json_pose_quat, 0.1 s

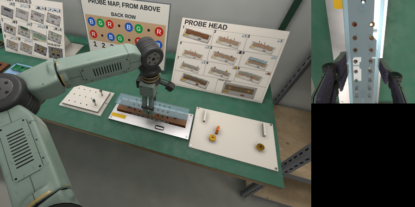R 695 30 72, 0 0 -100, 100 0 0, 55. Base. Camera 280 -122 621, 60 20 -77, 30 -95 -1
{"arm": {"position": [0.695, 0.030, 0.072], "rotation": [0.001, 0.707, 0.707, 0.001], "gripper": 0.055}, "base": [0.000, 0.000, 0.000]}

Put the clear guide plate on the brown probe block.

{"arm": {"position": [0.695, 0.030, 0.069], "gripper": 0.045}}
